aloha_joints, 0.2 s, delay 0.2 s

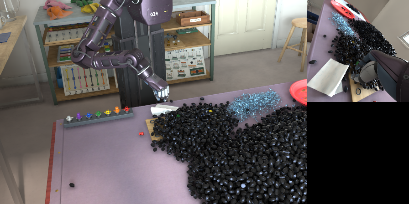R joints 0 46 -16 121 47 -64 4, 395 -181 86, -4 7 -100, 86 51 0, 7, tips 13 25 105, 13 53 105, 6 37 62, -8 34 56, -18 33 50. Torso joints 664. Base. Camera 1402 -781 733, -76 42 -49, 52 85 -7
[-0.003, 0.798, -0.283, 2.119, 0.812, -1.114, 0.069, 0.09, 0.013, 0.025, 0.105, 0.013, 0.053, 0.105, 0.006, 0.037, 0.062, -0.008, 0.034, 0.056, -0.018, 0.033, 0.050, 0.664, 0.000, 0.000, 0.000]

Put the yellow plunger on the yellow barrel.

[0.257, 0.562, -0.550, 2.055, 0.372, -1.332, 0.531, 0.09, 0.013, 0.025, 0.105, 0.013, 0.053, 0.105, 0.005, 0.037, 0.062, -0.008, 0.034, 0.056, -0.018, 0.033, 0.049, 0.663, 0.000, 0.000, 0.000]
